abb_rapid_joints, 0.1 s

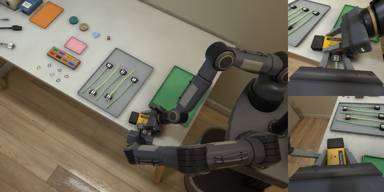R joints -35 78 7 79 70 -44 121, 572 159 22, 73 6 -68, 9 -100 1, 56. L joints 28 57 7 79 26 55 54, 534 210 25, 6 -74 -67, -100 -9 1, 41. Torso joints 510. Camera 383 729 1358, 15 -46 -88, -93 -37 4
T_ROB_R: MoveAbsJ [-34.9,78.5,7.4,79.3,70.4,-44.2,120.9], vmax, fine, tool0;
T_ROB_R: g_MoveTo 55.6;
T_ROB_L: MoveAbsJ [27.5,56.9,6.9,79.4,26.1,54.7,53.7], vmax, fine, tool0;
T_ROB_L: g_MoveTo 41.4;
Set_torso [509.9];

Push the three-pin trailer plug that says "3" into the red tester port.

T_ROB_R: MoveAbsJ [-34.9,78.6,7.4,79.2,70.4,-44.3,120.9], vmax, fine, tool0;
T_ROB_R: g_MoveTo 45.7;
T_ROB_L: MoveAbsJ [29.2,57.7,7.8,78.4,26.7,56.3,52.3], vmax, fine, tool0;
T_ROB_L: g_MoveTo 49.4;
